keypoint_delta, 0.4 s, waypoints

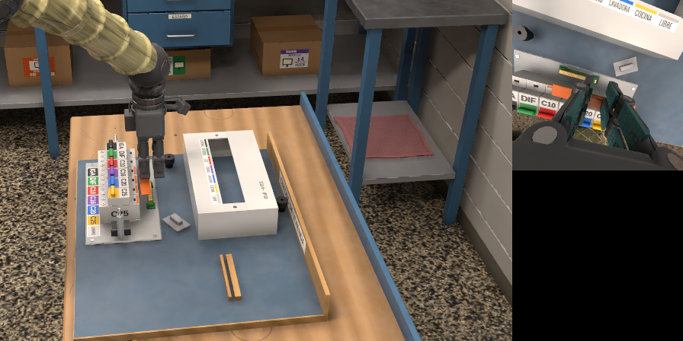R -181 920 1389, 0 100 -2, 17 -2 -99, 21. Camera 1050, 2 55 83, 100 -4 0

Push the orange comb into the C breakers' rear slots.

R480516522501500491499500509
